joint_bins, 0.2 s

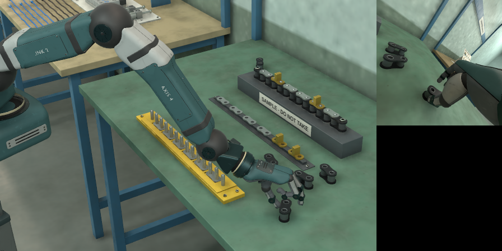R joints 60 62 86 -26 7, 431 -611 36, 24 -27 -93, 38 -86 34, 27, tips 15 18 125, 15 75 126, 6 44 75. Torso joints 743. Base. Camera -566 -1304 950, 60 62 -50, 70 -72 -5

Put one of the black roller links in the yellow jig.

128 131 122 131 127 70 128 128 128 128 128 128 128 128 128 128 128 128 128
